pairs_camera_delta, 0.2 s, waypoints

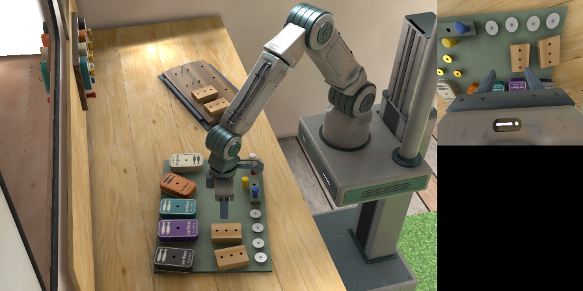R 13 158 1436, 1 74 67, 3 67 -74, 64. Base. Camera 1174, -1 -75 -66

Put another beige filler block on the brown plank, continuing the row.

position x=+4 y=+26 z=-11 rotation rx=-0.3 ry=+0.6 rz=+0.3 | base forward=+0 left=+0 turn_left=+0.0
